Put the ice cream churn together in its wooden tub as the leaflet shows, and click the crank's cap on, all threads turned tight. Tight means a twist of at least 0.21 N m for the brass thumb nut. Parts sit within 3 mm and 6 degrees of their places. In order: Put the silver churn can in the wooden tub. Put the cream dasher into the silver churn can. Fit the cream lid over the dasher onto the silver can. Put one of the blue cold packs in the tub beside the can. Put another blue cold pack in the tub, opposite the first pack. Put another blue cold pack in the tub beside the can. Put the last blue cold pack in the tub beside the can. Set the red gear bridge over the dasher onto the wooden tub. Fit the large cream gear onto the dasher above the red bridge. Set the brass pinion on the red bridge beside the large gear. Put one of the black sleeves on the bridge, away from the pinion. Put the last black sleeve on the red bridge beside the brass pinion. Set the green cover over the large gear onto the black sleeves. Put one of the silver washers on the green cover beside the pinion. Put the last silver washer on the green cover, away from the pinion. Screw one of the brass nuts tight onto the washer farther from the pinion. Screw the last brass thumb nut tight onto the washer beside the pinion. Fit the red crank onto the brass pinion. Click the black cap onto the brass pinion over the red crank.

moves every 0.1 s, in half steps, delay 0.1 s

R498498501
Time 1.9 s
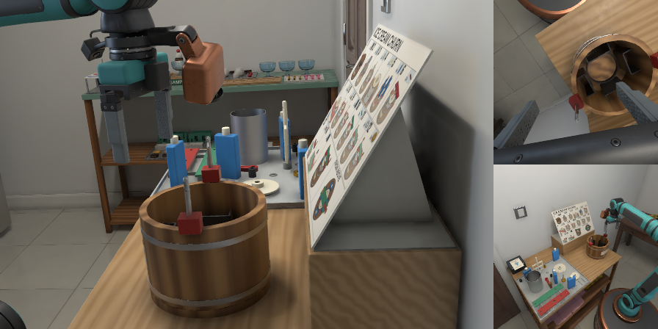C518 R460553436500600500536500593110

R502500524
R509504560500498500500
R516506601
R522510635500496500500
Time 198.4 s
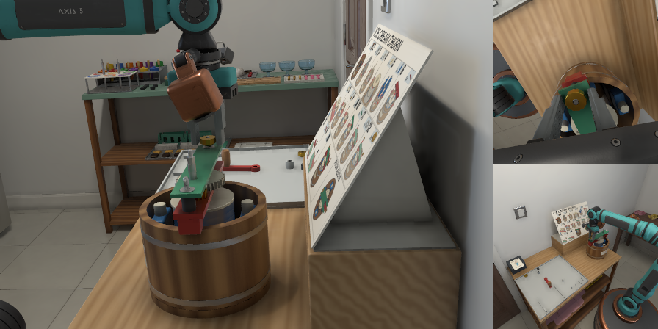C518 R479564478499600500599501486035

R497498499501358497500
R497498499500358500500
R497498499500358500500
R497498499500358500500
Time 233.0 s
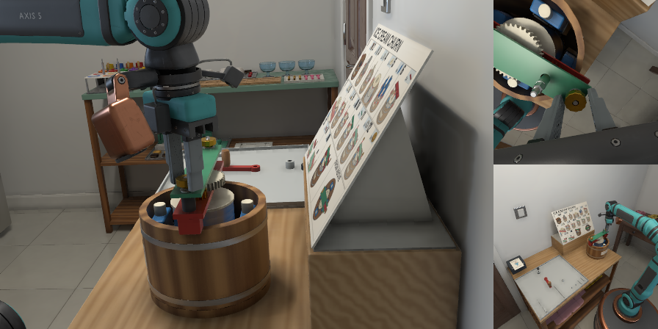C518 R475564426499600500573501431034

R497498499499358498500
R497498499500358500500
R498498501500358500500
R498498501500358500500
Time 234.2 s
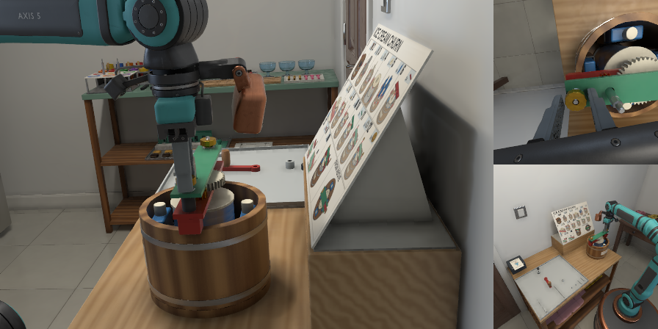C518 R475564426500600500486500599034

R498498501500358500500
R498498501502358499500
R498498501500358500500
R497498499500358500500
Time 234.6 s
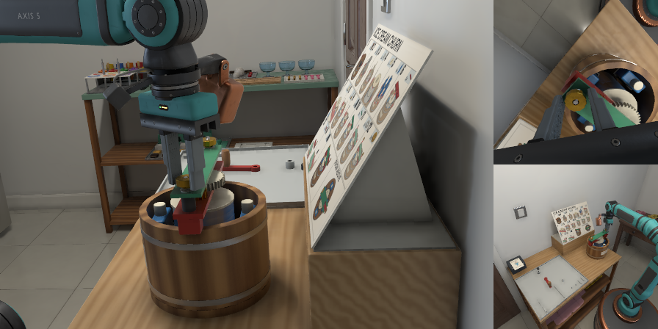C518 R475564427500600500418500557034

R497498499500358500500
R498498501500358500500
R500498500500360500500
R498498501500394500500
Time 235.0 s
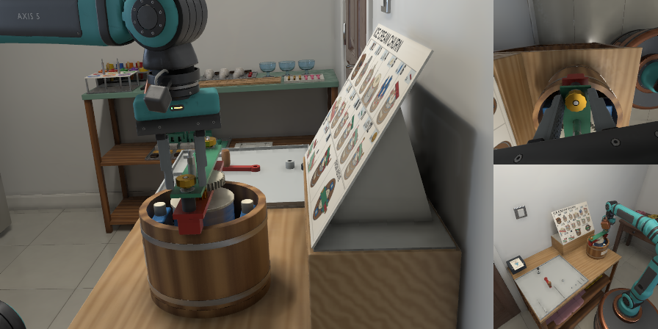C518 R475564426500600501402501479034

R498498501500440500500
R498498501
hold
hold
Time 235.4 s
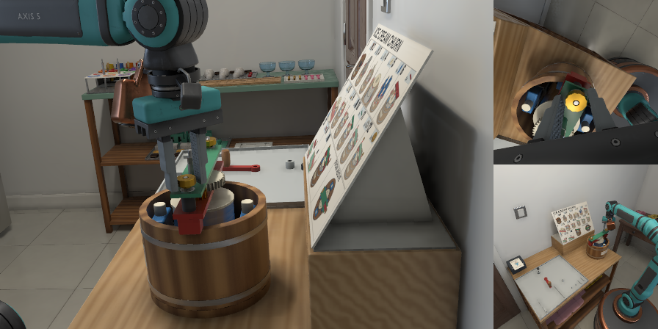C518 R475564426500600501417501445034

R498498501500520500466
R498498501500542500500
R498498501500580500500
R498498501500610500500
R498498501500630500500
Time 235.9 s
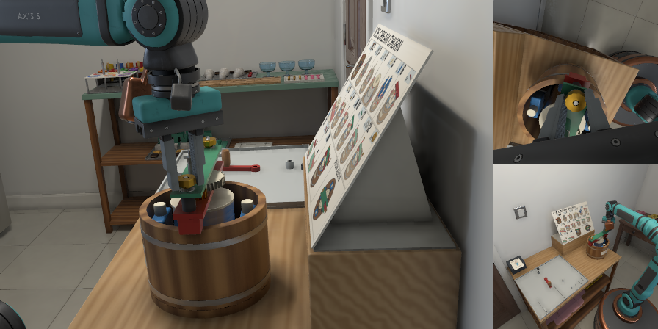C518 R475564426500600501407500462026

R498498501500638500500
R498498501500640500500
R498498501500640500500
R498496501500638500500
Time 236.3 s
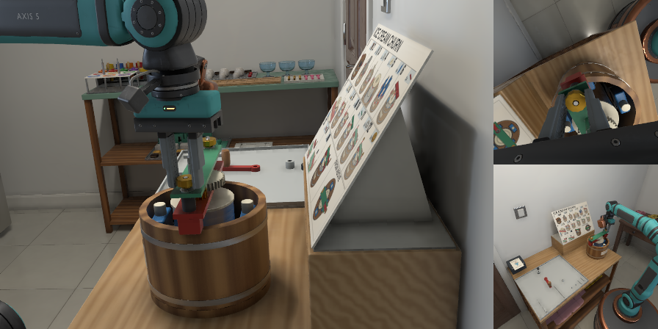C518 R475564426501600500407500537026

R500496500500638500500
R500496500500640500500
R500496500500640500500
R500496500500640500500
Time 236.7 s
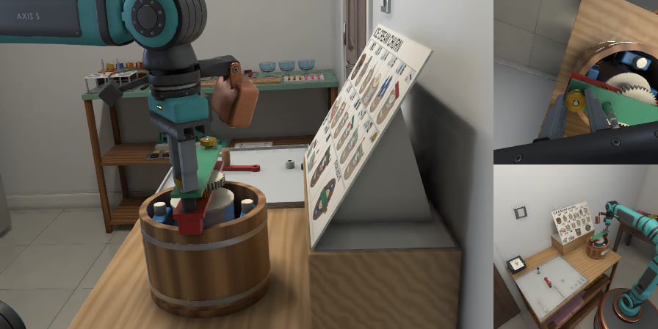C518 R475564426500600500462500593026

R500496500500640500500
R500496500500640500500
R498496501500640500500
R498496501500638500500
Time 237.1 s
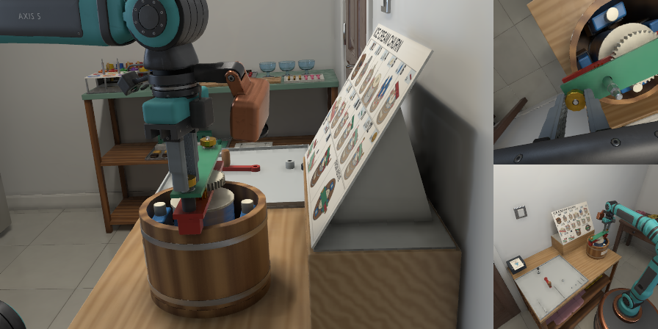C518 R475564426500600500541500591025

R498496501500638500500
R498496501500638500500
R498496501500640500500
R498496501500640500500
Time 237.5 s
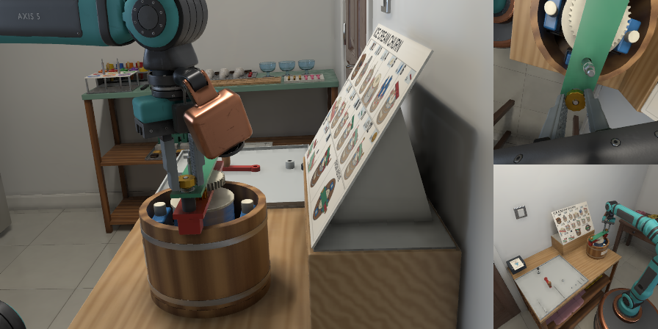C518 R475564426500600500594500534025

R498496501500640500500
R498496501501640502500
R498496501501640502500
R498496501501640502500
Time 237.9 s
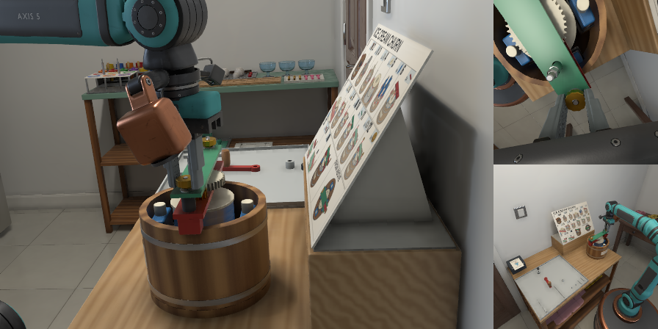C518 R475565426500600500589500455025

R498496501501638502500
R500496500501638502500
R500496500501638502500
R500496500501612502500
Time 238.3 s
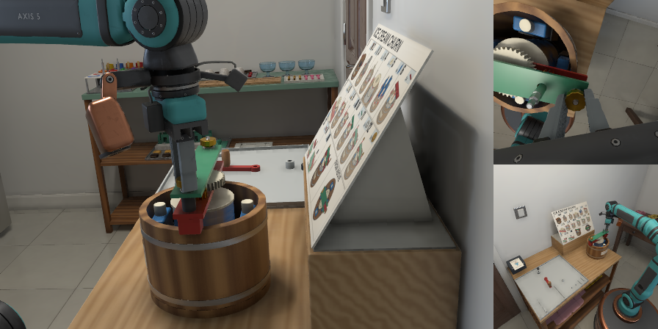C518 R475565426500600500530500405025

R500496500500568500500
R500496500502528499500
hold
hold
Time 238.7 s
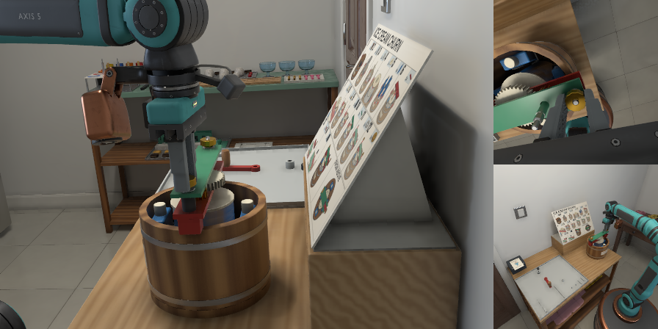C518 R475565426500600500480500402025

R500496500500494500510
R498496501500464500500
R498498501500428500500
R497500502502392499500
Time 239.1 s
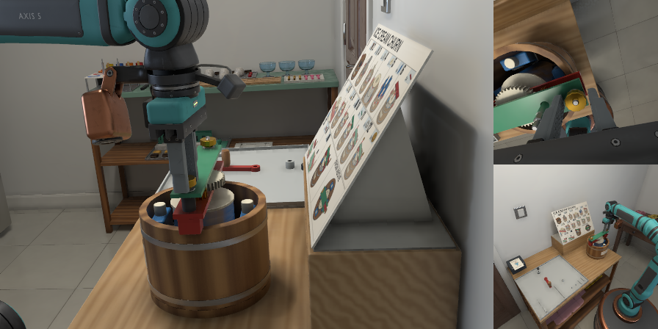C518 R475564426500600500484500401035

R497500502502372499500
R498498501500362500500
R497498499499360498500
R497498499499358498500
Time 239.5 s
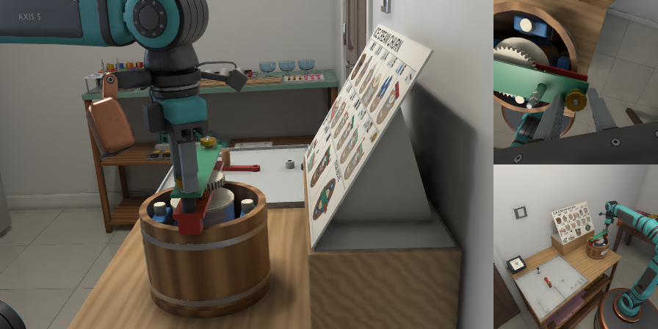C518 R475565426500600501549501413035

R498498501499358498500
R498498501499358498500
R498498501500358500500
R498498501500358500500
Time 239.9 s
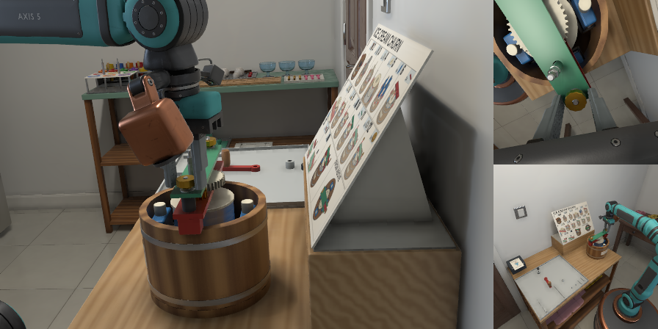C518 R475565426500600500597500476035

R498498501500358500500
R498498501499358498500
R498496501499358498500
R498496501501358497500
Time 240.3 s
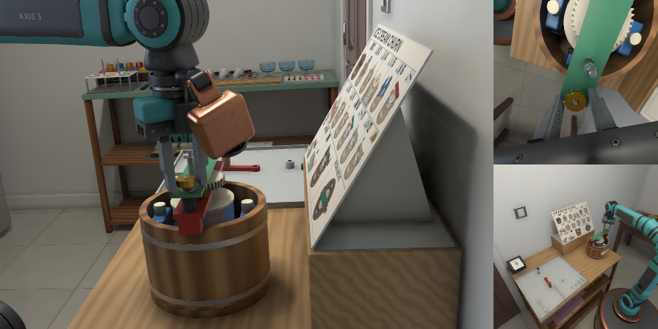C518 R475565426500600500584500555035

R498498501502358499500
R498498501500358500500
R497498499500358500500
R498498501499358498500
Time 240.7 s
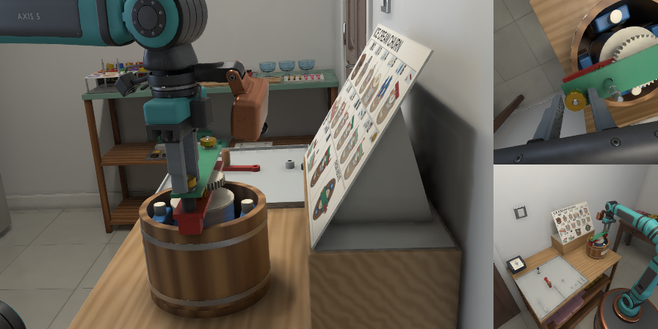C518 R475565426500600500517500599035

R498498501500358500500
R498498501500358500500
R498498501500358500500
R497498499500358500500
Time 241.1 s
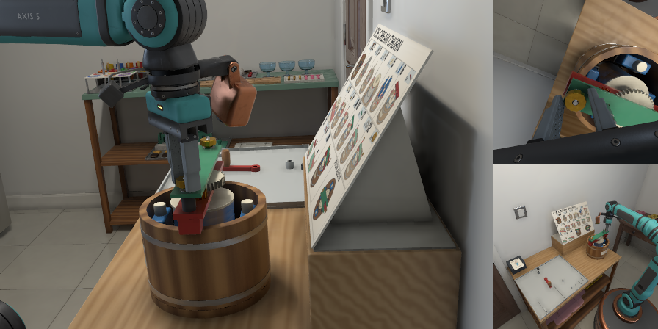C518 R475565427500600500439500579035

R498498501500358500500
R498498501500358500500
R498498501500358500500
R498498501500360500500
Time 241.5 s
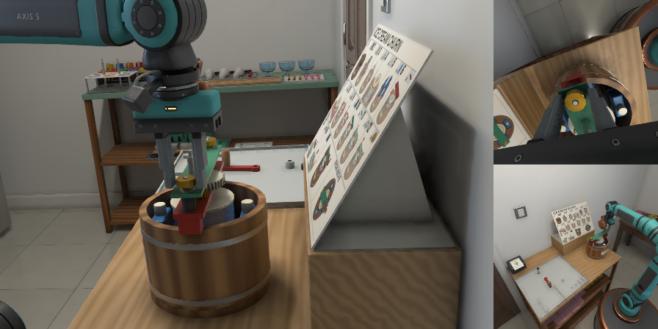C518 R475565427501600500400501509035

R497498499500394500500
R498498501500440500500
hold
hold
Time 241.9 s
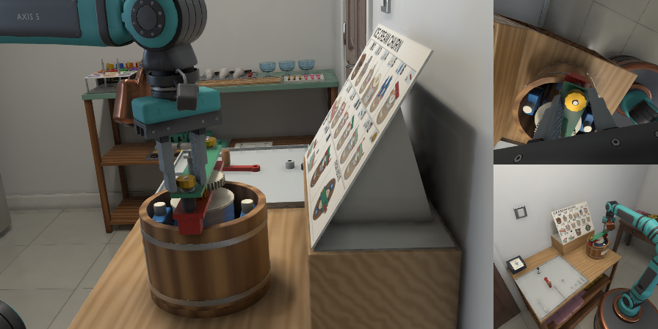C518 R475565426500600501416501446035

hold
R497498499500520500465
R497498499500542500500
R498498501500580500500
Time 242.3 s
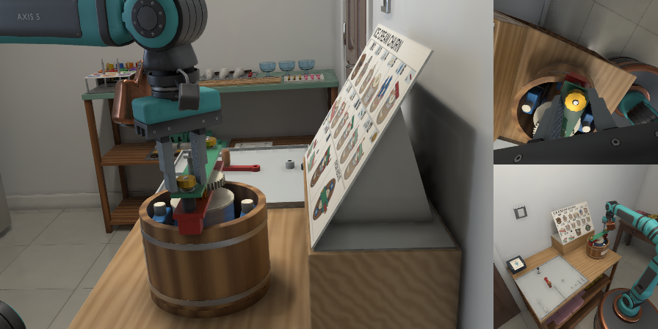C518 R475565426500600501414501449026

R498498501500610500500
R498498501500630500500
R498498501500638500500
R498498501500640500500
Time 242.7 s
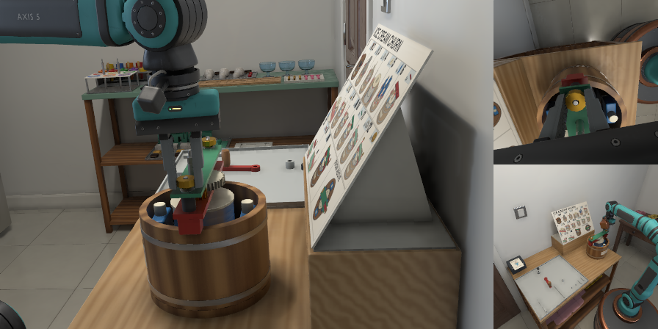C518 R475565427501600500400501508025

R498498501500640500500
R498498501500638500500
R498498501501638502500
R498498501503640501500
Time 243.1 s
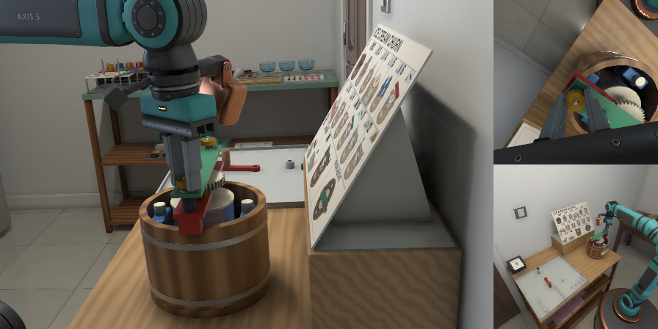C518 R475565426501600500437501577025

R498496501502640499500
R498496501502640499500
R498496501500638500500
R498496501500640500500
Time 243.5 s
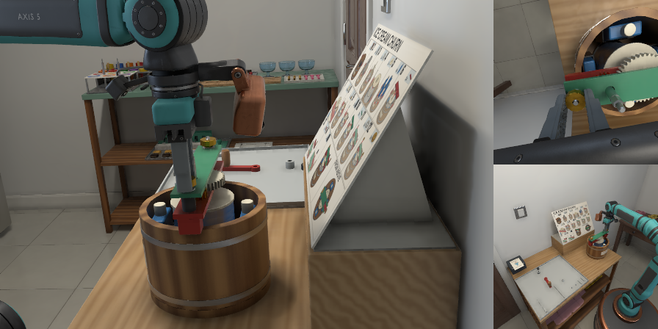C518 R475565426500600500512500599025

R498496501500640500500
R498496501500640500500
R498496501500638500500
R498496501500638500500
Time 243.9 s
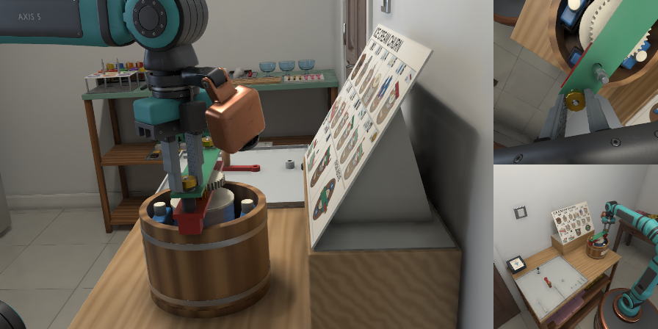C518 R475565426500600500580500560025

R498496501500640500500
R498496501500640500500
R498496501500640500500
R498496501500640500500
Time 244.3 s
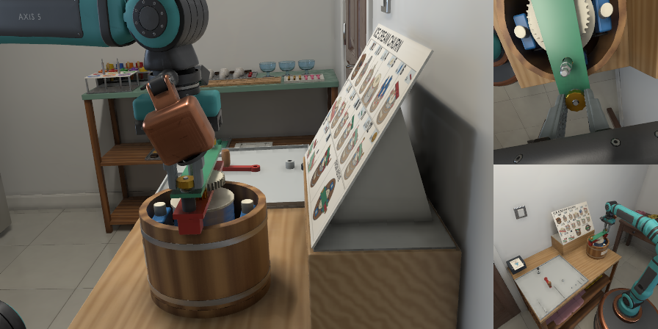C518 R475565426500600500599500484025

R498496501500640500500
R498496501500640500500
R498496501500638500500
R498496501500638500500
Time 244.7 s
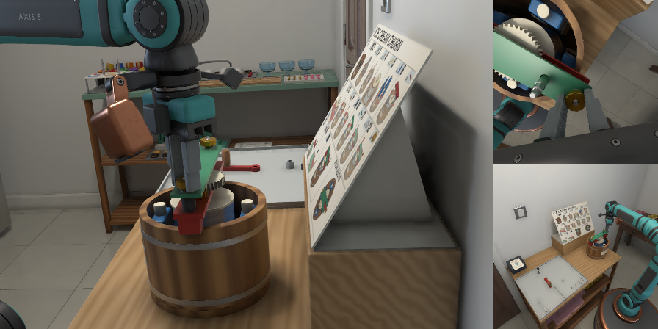C518 R475565426500600500556500417025

R498496501500638500500
R498496501500612500500
R498496501500568500500
R498496501500528500500
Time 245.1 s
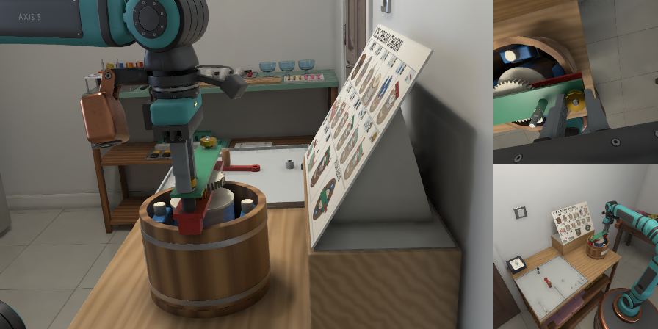C518 R475565426500600500486500401025

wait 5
R498494501
hold
hold
R498494501500466500510
R497496499500428500500
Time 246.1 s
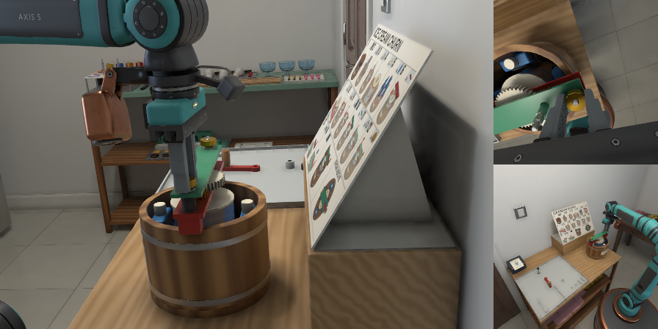C518 R475565426500600500480500402025

R497496499500390500500
R497496499500372500500
R497496499500362500500
R498496501500358500500
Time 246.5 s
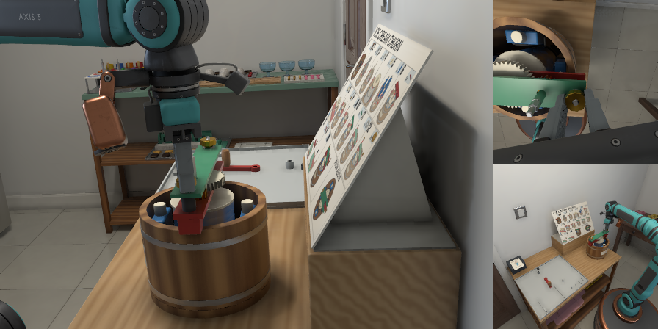C518 R475565426500600500530500405029

R498498501500358500500
R498498501500358500500
R498498501499358498500
R498498501501358497500
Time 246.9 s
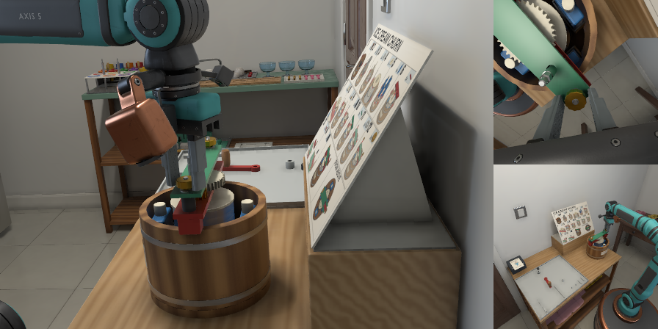C518 R475565426499600500590501457035

R498498501501358497500
R498498501500358500500
R498498501499358498500
R498498501499358498500
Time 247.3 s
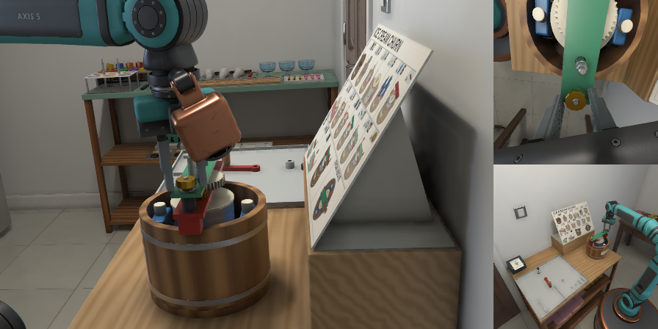C518 R475565426500600500593500536035

R498498501499358498500
R497498499500358500500
R498498501500358500500
R498498501500358500500
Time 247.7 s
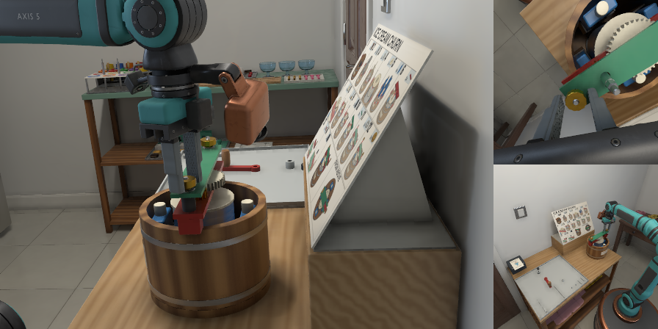C518 R475565426501600499537500593035

R498498501500358500500
R498498501500358500500
R498498501500358500500
R498498501502358499500
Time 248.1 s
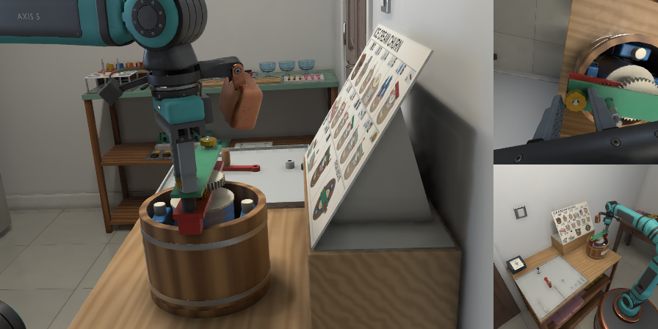C518 R475565426500600500457501590035

R498498501502358499500
R497498499500358500500
R497498499500358500500
R497498499500358500500
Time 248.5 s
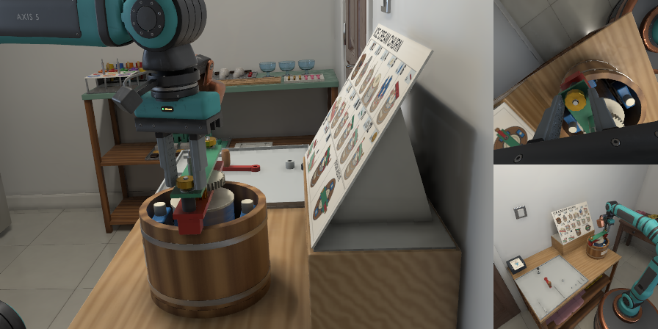C518 R475565427501600501404501530035

R498498501500360500500
R498498501500394500500
hold
R498498501500478500500
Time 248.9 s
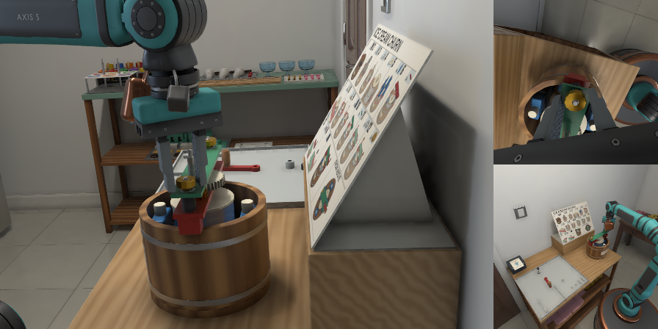C518 R475565426500600501412501453035

hold
hold
hold
hold
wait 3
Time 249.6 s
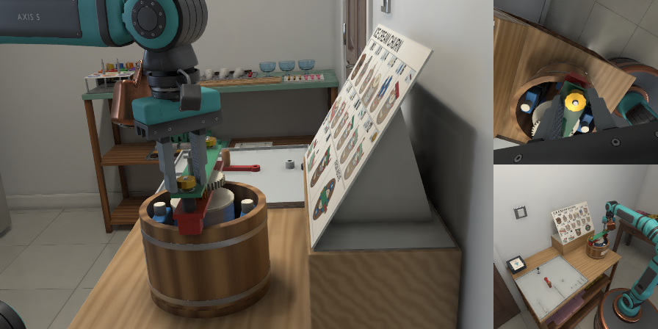C518 R475565426500600501417501445035

R498500501500520500465
R498500501500544500500
R498498501500580500500
R498498501500610500500
R498498501500630500500
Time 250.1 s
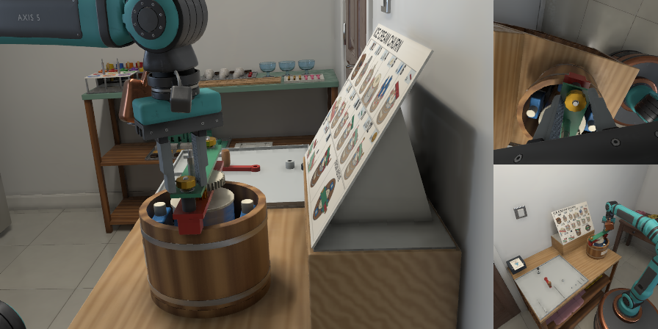C518 R475565426500600501407500463035

R498498501500636500500
R498498501500638500500
R498498501500638500500
R498498501500640500500
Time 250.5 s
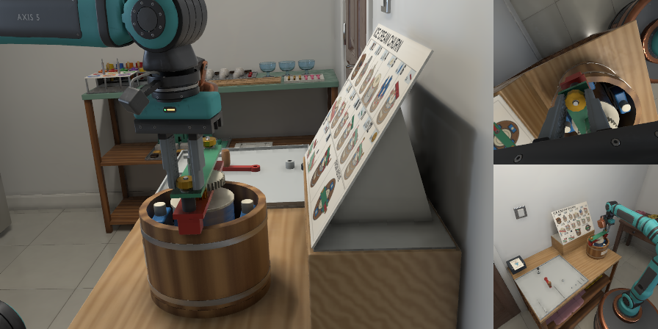C518 R475565426501600500407500537026

R498498501500640500500
R498498501501640502500
R497498499501640502500
R497498499500640500500
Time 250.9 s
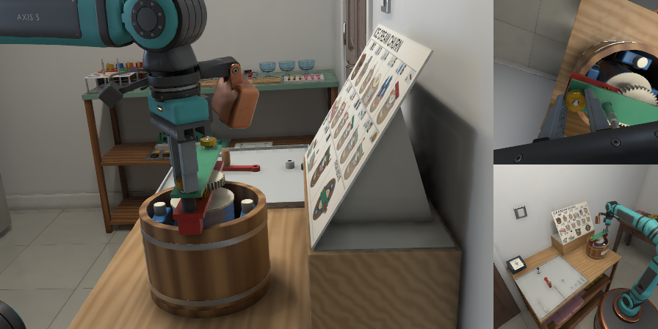C518 R475565426501600500463500593026

R497498499500640500500
R498498501500640500500
R498498501500638500500
R498498501500638500500
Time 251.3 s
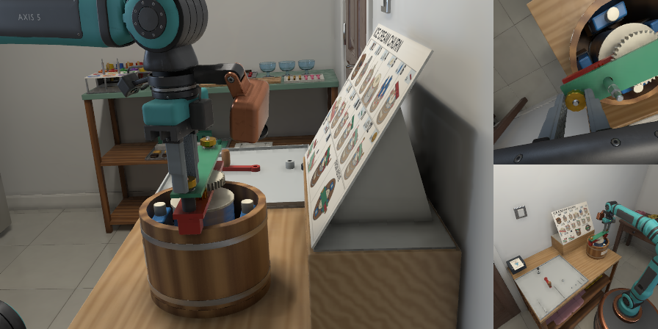C518 R475565426500600500541500591026

R497498499500638500500
R497498499500640500500
R497496499500640500500
R497496499500640500500
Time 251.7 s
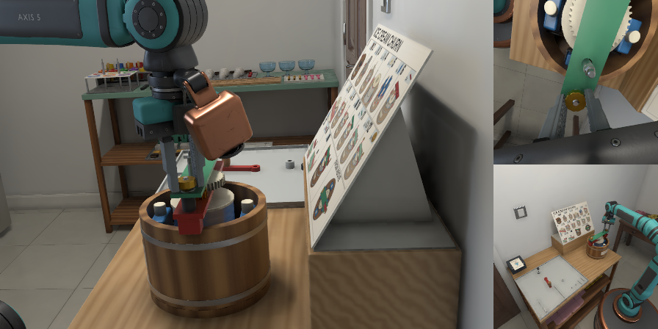C518 R475565426500600500594500534026

R497496499500640500500
R497496499500640500500
R497496499501640502500
R497496499501640502500
